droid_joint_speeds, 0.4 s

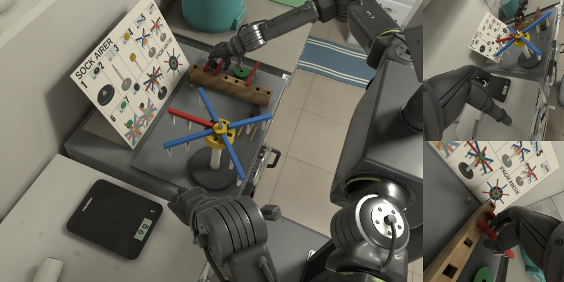R joints 82 63 -104 103 42 -51 57, 554 -322 81, 1 -16 -99, 100 3 0, 21, tips 12 22 105, 20 56 105, 5 56 105, -8 34 55, -18 33 50. L joints 100 96 -68 134 108 -81 7, 337 305 344, -6 5 -100, -82 57 8, 81, tips 13 10 103, 18 -89 104, 3 -90 105, -11 -90 102, -24 -88 86. Torso joints 785. Base. Camera 264 512 939, 18 -52 -83, -91 -42 7

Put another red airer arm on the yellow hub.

[0.00, 0.00, 0.00, 0.00, 0.00, 0.00, 0.00, 0.88, 0.000, 0.018, 0.000, 0.000, -0.015, 0.000, 0.000, -0.016, 0.000, 0.000, 0.000, 0.000, 0.000, 0.000, 0.000, 0.00, 0.00, 0.00, 0.00, 0.00, 0.00, 0.00, 0.00, 0.000, 0.000, 0.000, 0.000, 0.000, 0.000, 0.000, 0.000, 0.000, 0.000, 0.000, 0.000, 0.000, 0.000, 0.000, 0.000, 0.000, 0.000, 0.000]
